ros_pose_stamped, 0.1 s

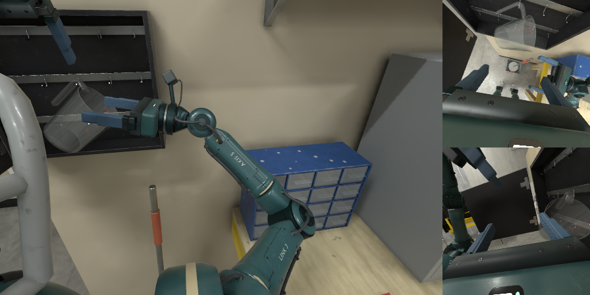R 419 -57 252, 12 98 17, 99 -12 -6, 95. L 399 25 358, 42 0 -91, 0 -100 0, 110. Camera -64 -220 418, 85 -16 -50, -18 -98 1
right_pose: {position: {x: 0.4189, y: -0.0566, z: 0.2524}, orientation: {x: -0.495, y: -0.410, z: -0.560, w: 0.524}}
right_gripper: {position: 0.0952}
left_pose: {position: {x: 0.3988, y: 0.0250, z: 0.3576}, orientation: {x: 0.976, y: 0.000, z: 0.216, w: 0.002}}
left_gripper: {position: 0.1100}

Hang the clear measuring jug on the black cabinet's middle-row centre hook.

right_pose: {position: {x: 0.3792, y: -0.0712, z: 0.2523}, orientation: {x: -0.493, y: -0.411, z: -0.559, w: 0.525}}
right_gripper: {position: 0.1100}
left_pose: {position: {x: 0.3988, y: 0.0250, z: 0.3577}, orientation: {x: 0.976, y: 0.000, z: 0.216, w: 0.002}}
